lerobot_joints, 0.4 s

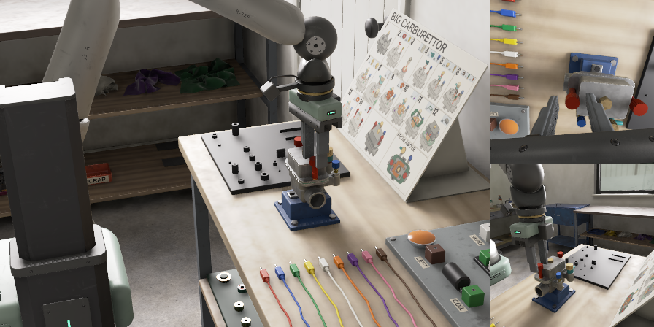R joints 67 20 -35 103 13 61 152, -8 -476 997, 0 0 -100, 98 19 0, 36. Torso joints 462. Camera -1285 -23 1649, 87 -22 -44, -26 -97 -3
{"j1.pos": 66.9, "j2.pos": 19.8, "j3.pos": -35.4, "j4.pos": 102.9, "j5.pos": 13.0, "j6.pos": 61.2, "j7.pos": 151.7, "grip.pos": 33, "t1.pos": 462.3}

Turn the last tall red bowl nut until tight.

{"j1.pos": 66.3, "j2.pos": 18.4, "j3.pos": -36.1, "j4.pos": 100.8, "j5.pos": 12.0, "j6.pos": 64.5, "j7.pos": 152.5, "grip.pos": 33, "t1.pos": 462.3}
